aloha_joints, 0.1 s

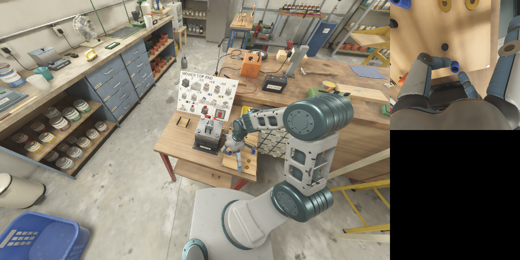R joints 58 -89 24 126 0 31 -82, 418 19 31, 0 0 -100, -38 93 0, 28, tips 0 -24 157, 123 0 139, 0 23 156, -123 0 139. Torso joints 579. Base. Camera 14 175 747, 60 10 -80, 16 -99 0
[1.013, -1.545, 0.414, 2.194, -0.003, 0.536, -1.425, 0.18, 0.000, -0.024, 0.157, 0.123, 0.000, 0.139, 0.000, 0.023, 0.156, -0.123, 0.000, 0.139, 0.579, 0.000, 0.000, 0.000]

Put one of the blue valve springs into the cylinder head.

[1.012, -1.545, 0.420, 2.195, -0.002, 0.529, -1.426, 0.17, 0.000, -0.024, 0.156, 0.123, 0.000, 0.140, 0.000, 0.022, 0.156, -0.123, 0.000, 0.139, 0.579, 0.000, 0.000, 0.000]
